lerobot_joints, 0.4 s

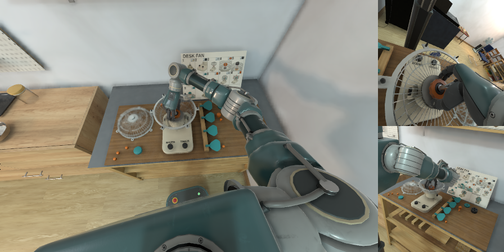R joints 61 18 -64 59 93 -99 -107, 534 -39 146, 1 0 -100, -81 59 -1, 61, tips 15 9 125, 23 85 126, 7 85 126, -10 40 66, -21 39 59. Torso joints 842. Base. Head -14 60. Camera 120 -19 726, 48 -11 -87, -23 -97 0
{"j1.pos": 60.5, "j2.pos": 18.2, "j3.pos": -64.5, "j4.pos": 58.6, "j5.pos": 93.1, "j6.pos": -99.2, "j7.pos": -107.3, "grip.pos": 64, "thumb_x.pos": 15.4, "thumb_y.pos": 8.7, "thumb_z.pos": 124.6, "index_x.pos": 23.5, "index_y.pos": 84.7, "index_z.pos": 125.8, "middle_x.pos": 6.6, "middle_y.pos": 85.0, "middle_z.pos": 125.6, "ring_x.pos": -9.8, "ring_y.pos": 40.4, "ring_z.pos": 65.8, "little_x.pos": -21.5, "little_y.pos": 39.2, "little_z.pos": 59.4, "t1.pos": 841.8, "forward.pos": 0.0, "left.pos": 0.0, "turn_left.pos": 0.0, "pan.pos": -13.5, "tilt.pos": 60.3}

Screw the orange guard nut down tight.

{"j1.pos": 63.4, "j2.pos": 13.9, "j3.pos": -67.9, "j4.pos": 53.0, "j5.pos": 90.9, "j6.pos": -106.4, "j7.pos": -121.6, "grip.pos": 64, "thumb_x.pos": 15.2, "thumb_y.pos": 8.8, "thumb_z.pos": 124.6, "index_x.pos": 23.5, "index_y.pos": 84.9, "index_z.pos": 125.8, "middle_x.pos": 6.6, "middle_y.pos": 85.0, "middle_z.pos": 125.6, "ring_x.pos": -9.9, "ring_y.pos": 40.4, "ring_z.pos": 65.8, "little_x.pos": -21.3, "little_y.pos": 39.3, "little_z.pos": 59.5, "t1.pos": 841.8, "forward.pos": -0.1, "left.pos": -0.1, "turn_left.pos": 0.0, "pan.pos": -13.5, "tilt.pos": 60.3}
